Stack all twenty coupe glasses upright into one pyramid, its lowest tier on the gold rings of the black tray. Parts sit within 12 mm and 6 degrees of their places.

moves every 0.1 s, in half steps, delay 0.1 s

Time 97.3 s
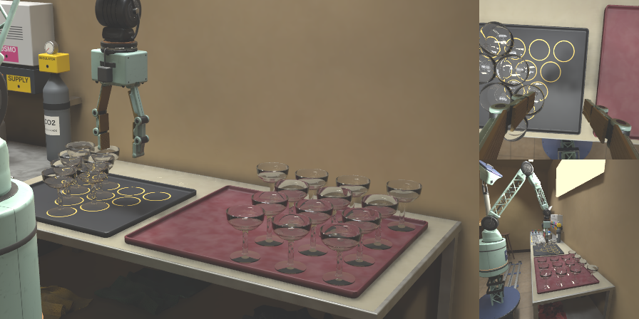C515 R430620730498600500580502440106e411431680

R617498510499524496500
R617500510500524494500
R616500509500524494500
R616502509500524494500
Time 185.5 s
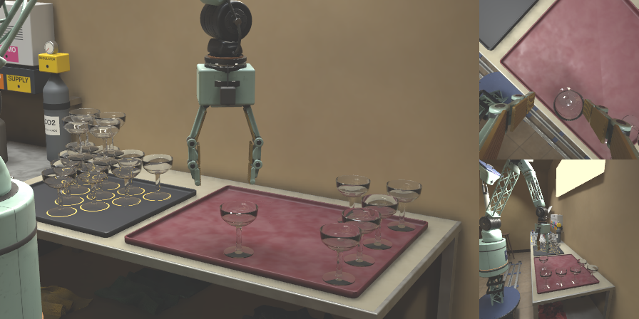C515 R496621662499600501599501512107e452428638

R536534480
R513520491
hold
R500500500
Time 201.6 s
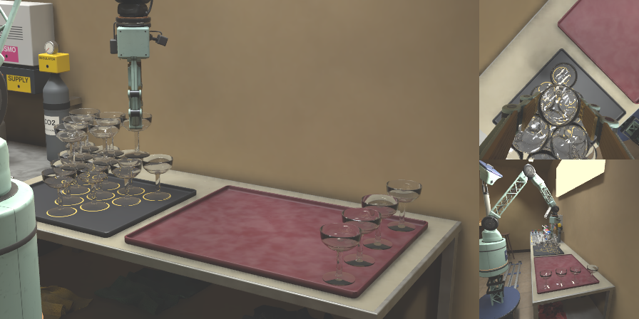C515 R434609759500600500509500400081e408435687

hold
R500502500
hold
hold
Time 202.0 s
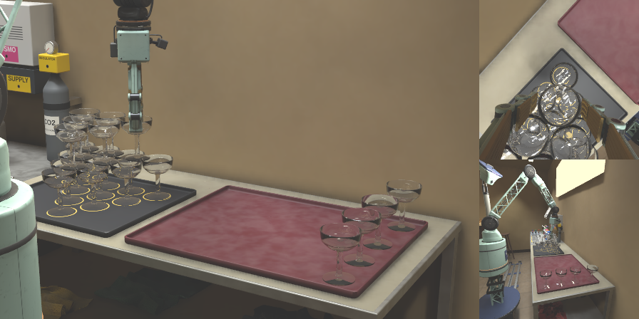C515 R434611759500600500509500400103e409436688

hold
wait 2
R500476500
R502454499
R516446488
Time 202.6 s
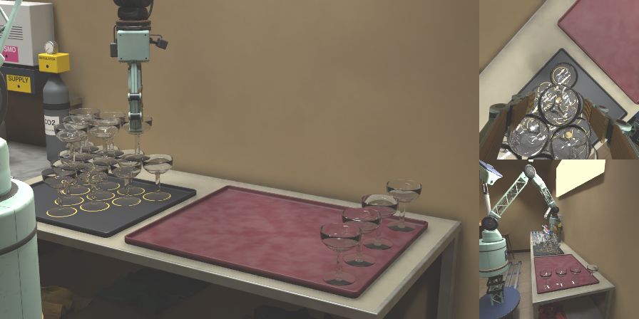C515 R434610759500600500509500400106e408435687

R536460477
R564474464
R583484450500498500500
R596496444
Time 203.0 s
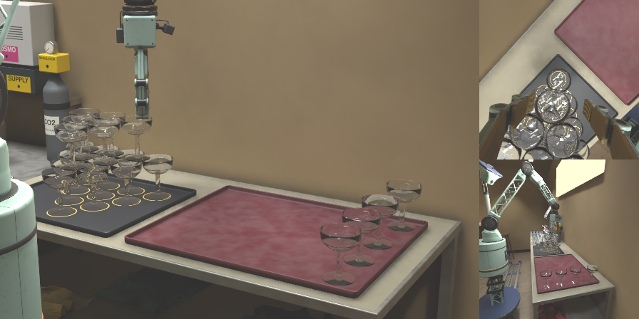C515 R441601755500600500510500400106e410430680

R598502439500498500500
R600504438499498498500
R601508440497496497500
R600508441
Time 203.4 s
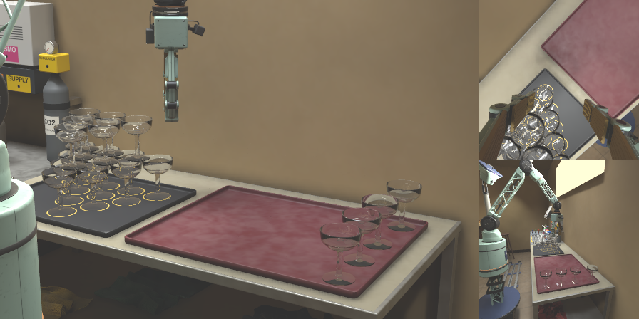C515 R461600743499600501511501401106e421429673

R600512441497498497500
R597512441497498497500
R598514439497496497500
R600514441497496497500
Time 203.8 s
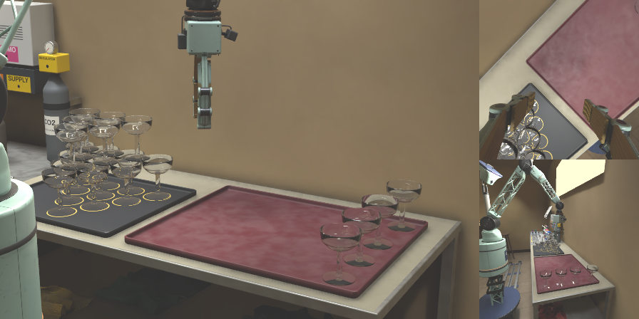C515 R482602731499600501513501401106e433431667

R600516441
R598516442499496496500
R597518441
R598518442499496496500
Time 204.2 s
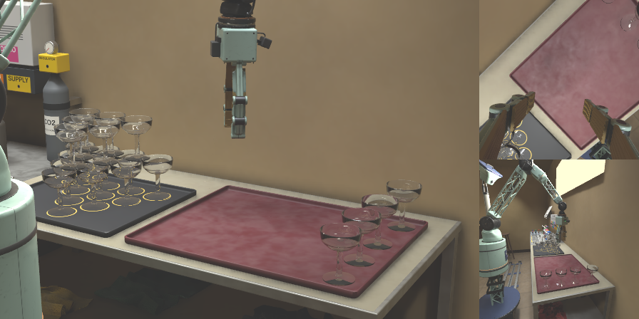C515 R502605719498600501516501401106e445434662

R600520441
R600518441497496497500
R598520442
R599522444499496496500
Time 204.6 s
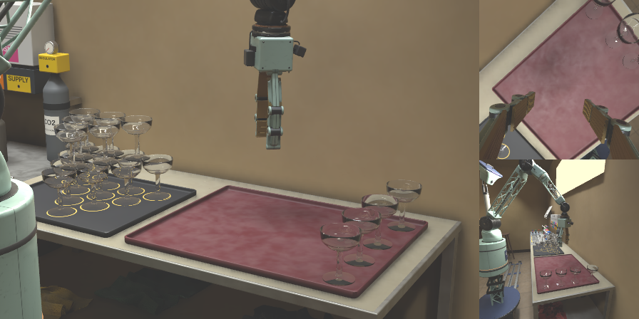C515 R522609707498600501519501402106e458439657

R598524442
R598522442499496496500
R598524442
R598526442
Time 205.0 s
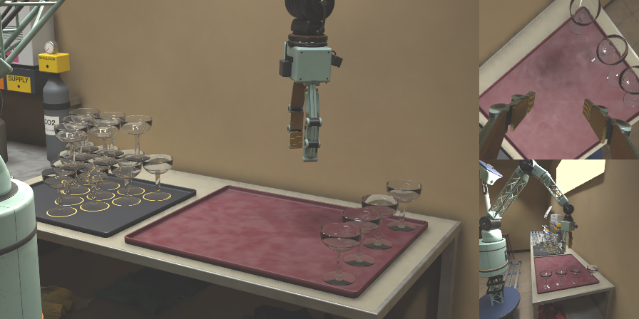C515 R542613695498600501521501402106e471446651

R598528442499498496500
R596528444499496496500
R596530444
R593534446499498496500
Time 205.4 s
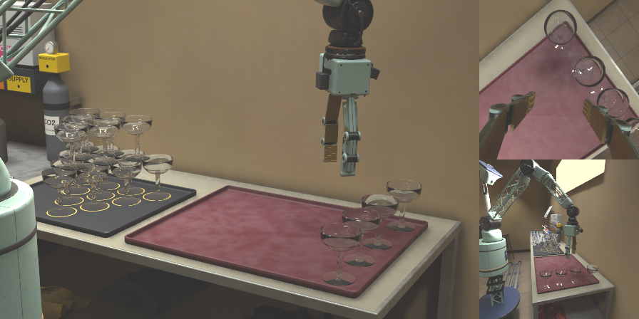C515 R562618683498600501523501403106e484455645

R588536449499498496500
R567534461
R543530476
R521518490
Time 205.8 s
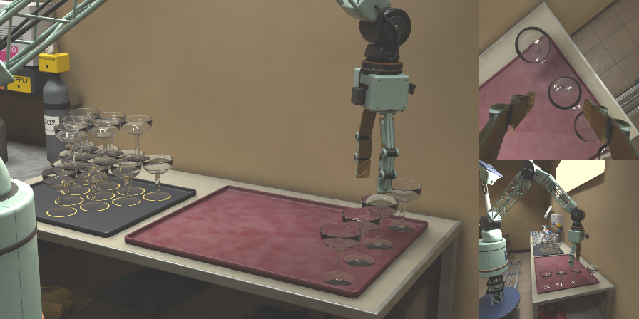C515 R580625673498600501524501403106e496465640

hold
hold
hold
R501516502
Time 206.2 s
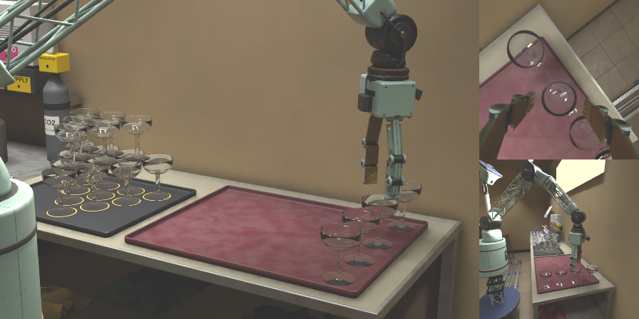C515 R582627672500600501524501403106e497467639

R501530502
R501544502
R500544500500500500483
R500536500
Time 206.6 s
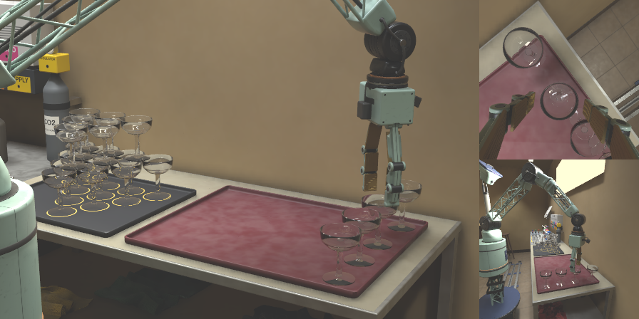C515 R582632672500600500524500403106e499470640

R500526500
R500510500
hold
hold
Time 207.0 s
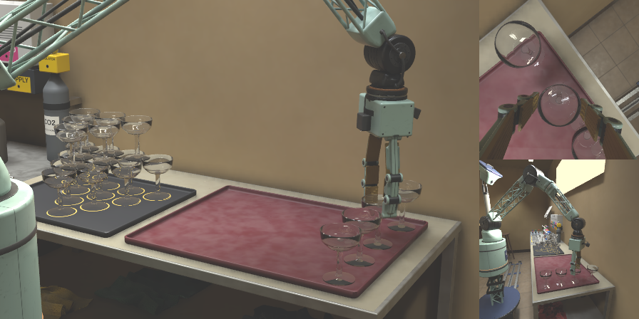C515 R582638672500600500524500403089e501473641

R500500500500500500485
hold
hold
hold
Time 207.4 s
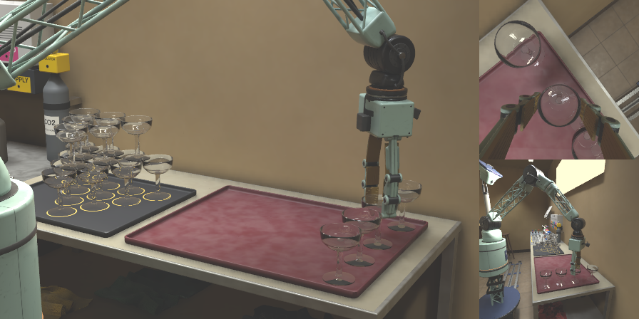C515 R582638672500600500524500403081e501473641

R500496500
R500474500
R497450503500500500490
R481436511
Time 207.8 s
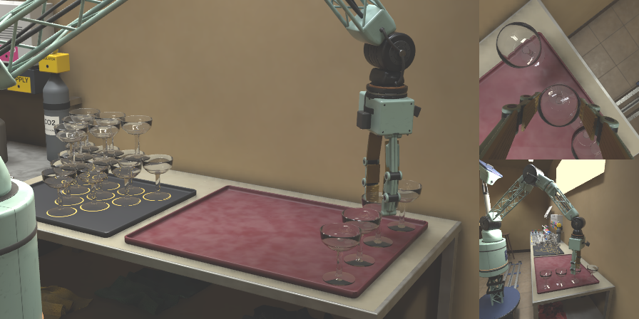C515 R582635672500600500524500403081e501472641

R459438522
R435442538
R417442548
R408448553
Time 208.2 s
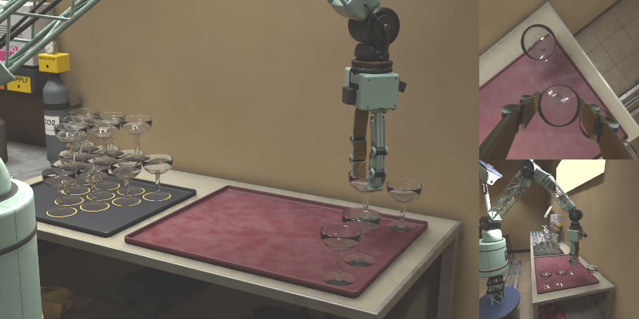C515 R573622677501600501524500403081e492462642

R405452552
R405454552
R404456554
R404458554
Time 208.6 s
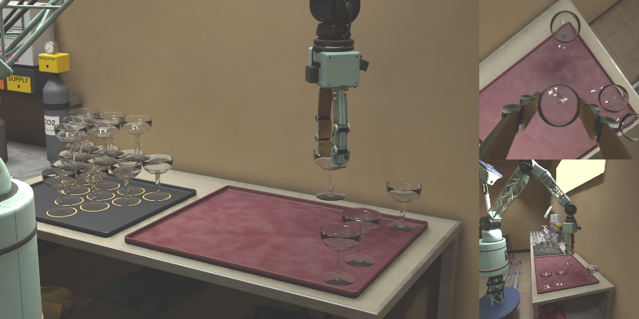C515 R553613688502600500524500403081e477449647

R404460554
R404460554
R402460555
R402462555
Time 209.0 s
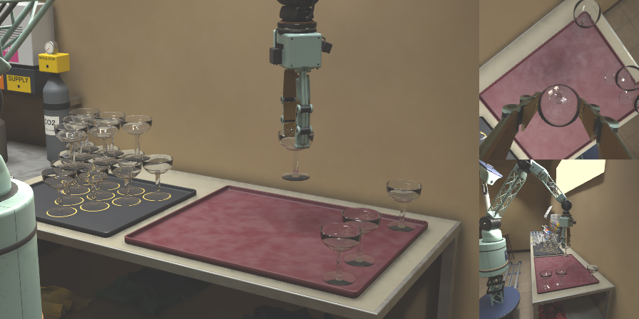C515 R533604699502600500524500403081e462439651

R401464556
R402464555
R402464555
R404464556
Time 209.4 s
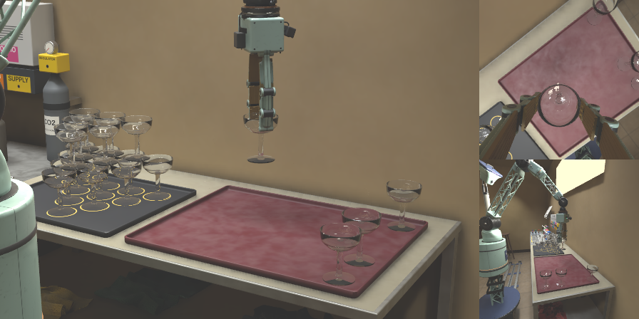C515 R513597710502600500524500403081e448432654

R404466556
R401468556
R401468556
R401468556
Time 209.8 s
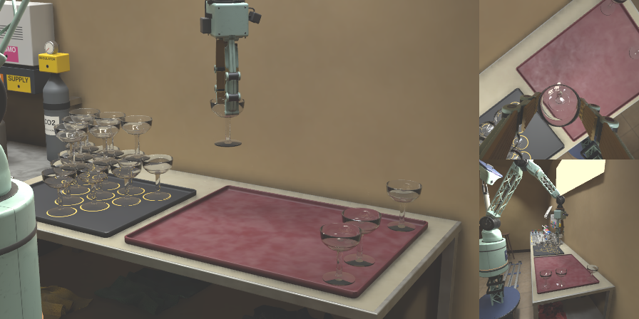C515 R492590721501600500524499403081e434426657

R401468556
R401470556
R399470558
R399472558
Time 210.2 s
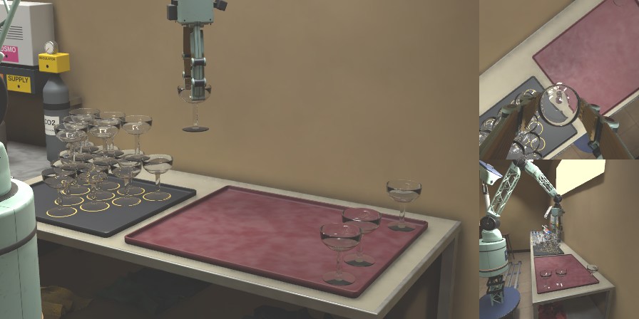C515 R472583732501600500524499403081e421422659

R399472558
R399474558
R400474559
R400476559
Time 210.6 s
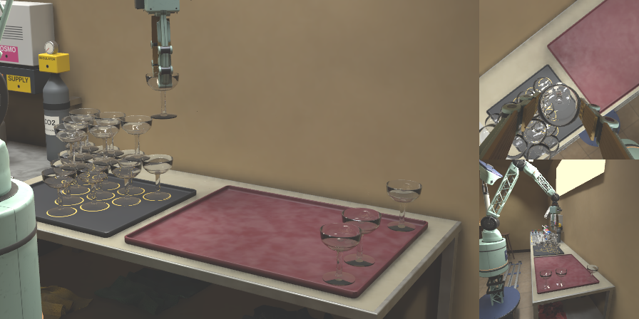C515 R451578743501600500524499403081e410420661

R399478558
R398480559
R398480559
R398486559
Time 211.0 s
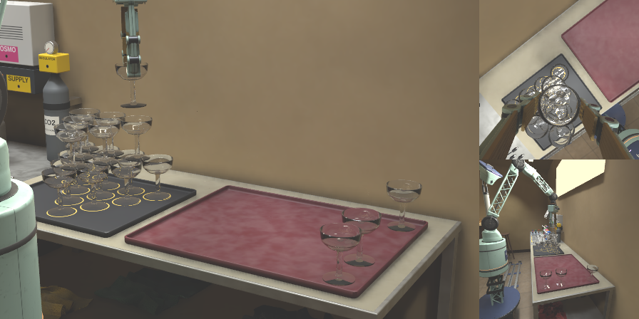C515 R430573755501600500524499403081e400419664

R398492559
R400500559
R408508553
R433520539
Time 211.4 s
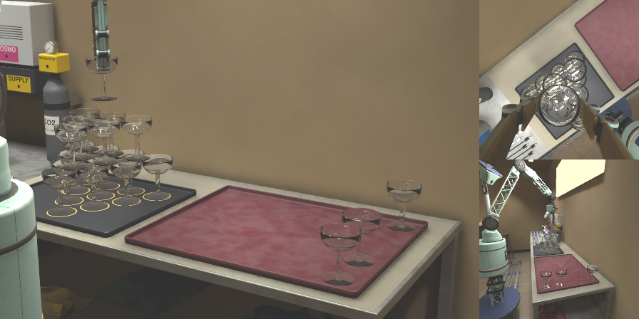C515 R409572766501600499524499403081e391421670

R460528524
R484522512
hold
hold
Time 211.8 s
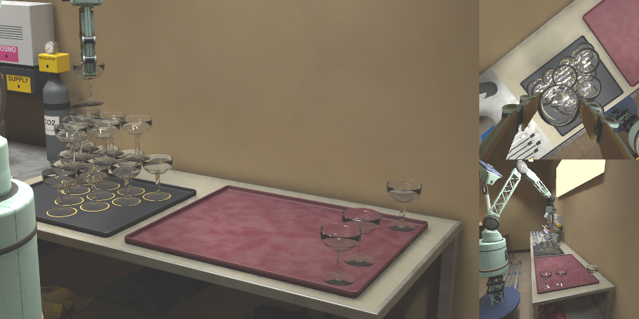C515 R402576770500600500524500403081e387423675

R501500502500500500500
R501504502
R500516503
R498526501
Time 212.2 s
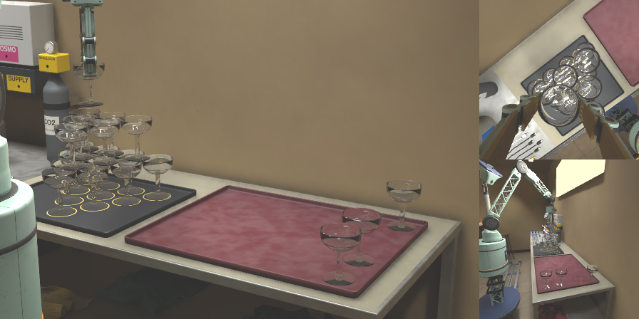C515 R402577770500600500524500403081e387423675

R498532501
R499528498
R500520500
R500512500500500500525
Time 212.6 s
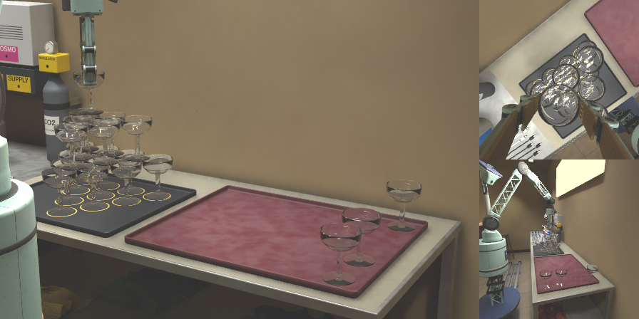C515 R402583771500600500524500403081e388425678

hold
R500502500
hold
hold
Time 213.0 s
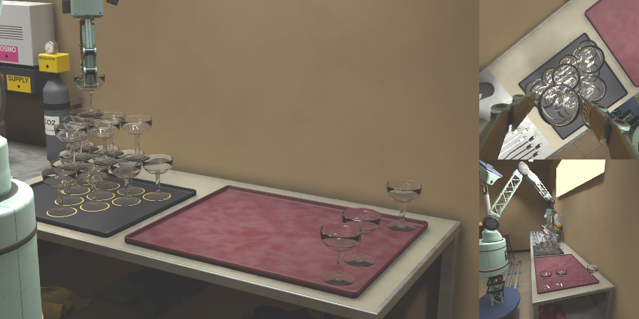C515 R402584771500600500524500403106e388426679

hold
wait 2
R500474500
R503450497
R517442486500498500500
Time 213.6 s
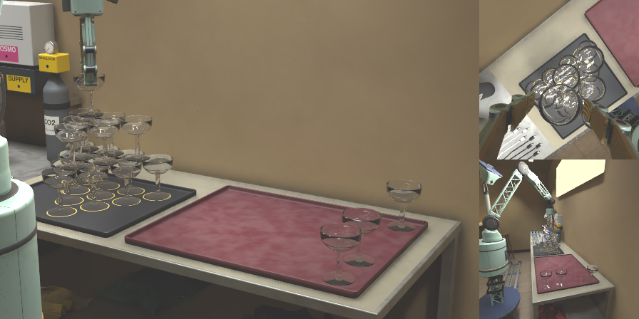C515 R402581771500600500524500403106e388426678

R533456474
R560474456500496500500
R581488438500494500500
R593500431500494500500
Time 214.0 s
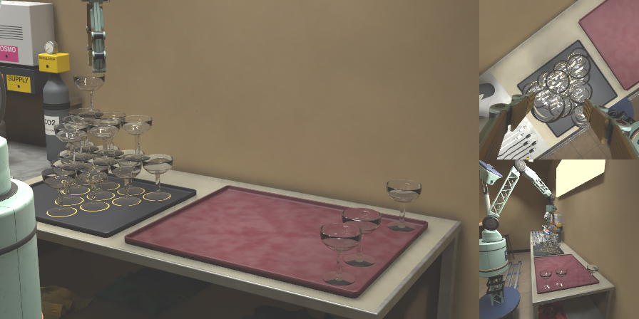C515 R410573764500600501527501404106e390421670

R595508429497494500500
R592514429497494497500
R595518429497492497500
R592520429497492497500
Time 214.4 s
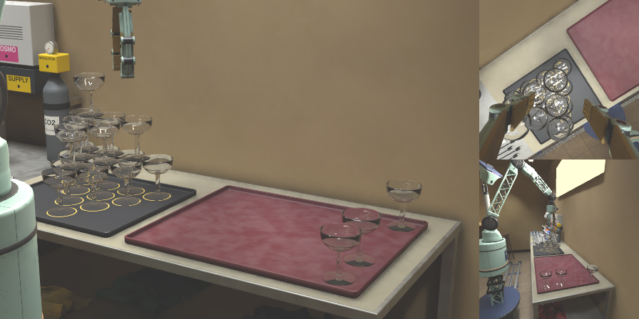C515 R430575750499600501531501405106e398418662

R595522429497492497500
R593524431497492497500
R593524431497492497500
R592526432497492497500
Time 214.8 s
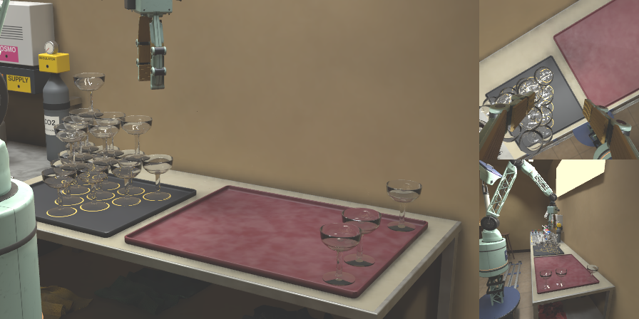C515 R449579735498600501537502407106e407417656

R592528432497492497500
R590528430496490495500
R593530431496490495500
R592530432499490496500
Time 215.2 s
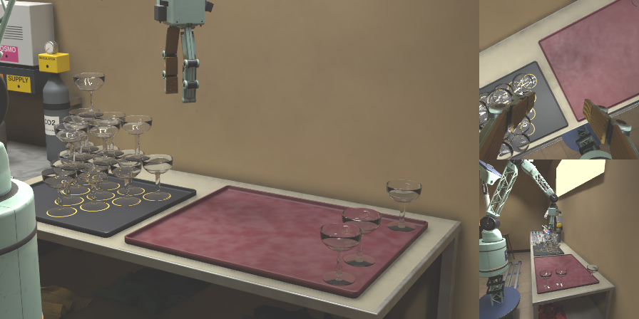C515 R468584721498600501543502410106e417418653

R593532431499492496500
R590530430499492496500
R592532432496490495500
R592534432496490495500
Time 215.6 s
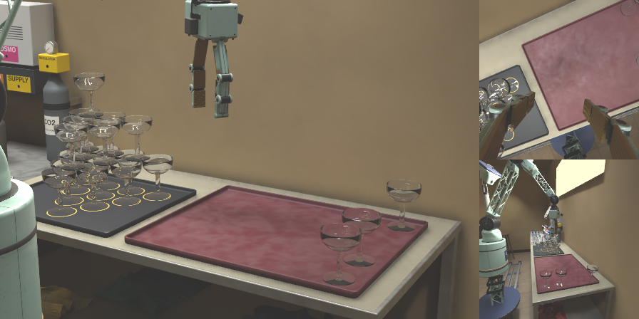C515 R487591708498600502549502413106e429421649

R593534433496490495500
R592532432497490497500
R592534432497492497500
R590536430499492496500
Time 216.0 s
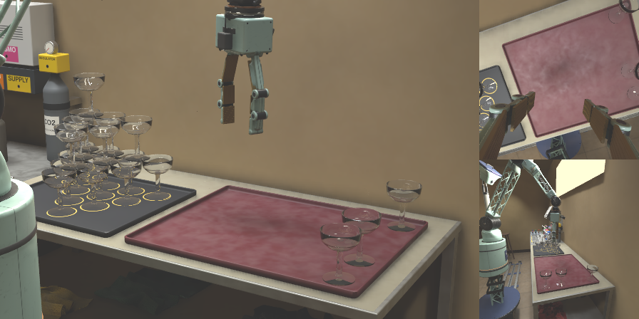C515 R506597694498600501556502417106e442425646

R592536432499492496500
R592536432499490496500
R592538432496490495500
R590538433496492495500
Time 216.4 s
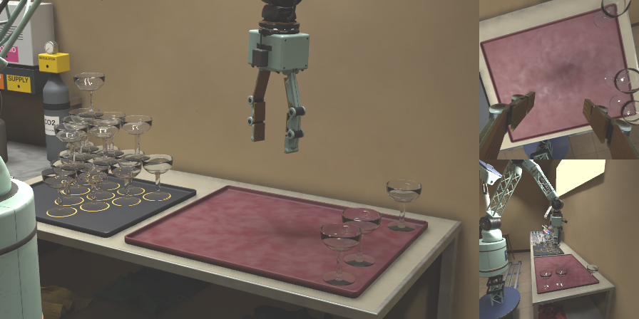C515 R525605680498600501561502421106e456431641

R591540435499492496500
R592542432499492496500
R590542433499494496500
R589542434496494495500
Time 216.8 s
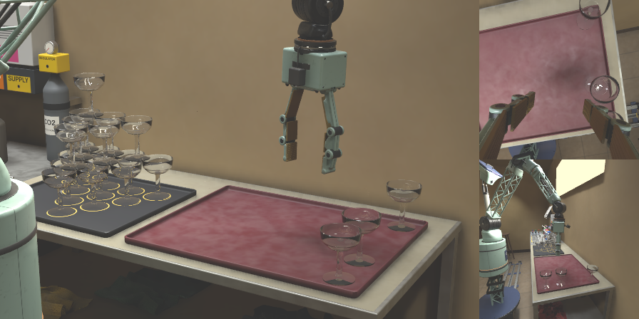C515 R543612666498600501565502424106e470439635

R589544434496494495500
R586546437499494496500
R581548441499494496500
R562544455
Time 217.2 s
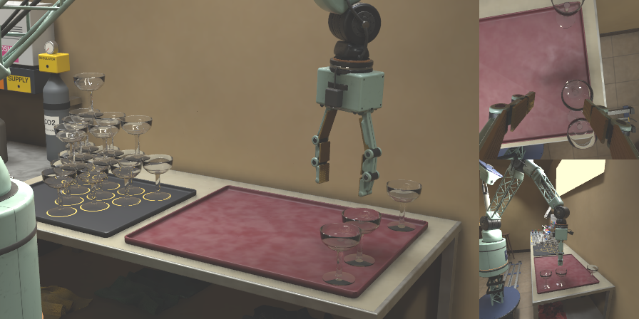C515 R561621653498600501569502427106e484449629

R542536472499498496500
R521520487
hold
hold
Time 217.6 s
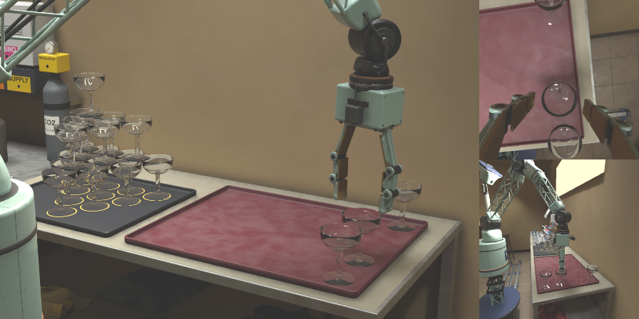C515 R568627648498600501570502428106e492456626

hold
R500516500499500498500
R498530501
R498544501
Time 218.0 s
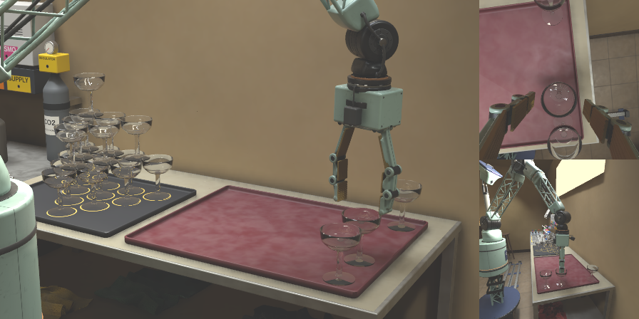C515 R568629648500600500570500428106e492456626

R498542501500500500483
R499536498
R500526500
R500512500
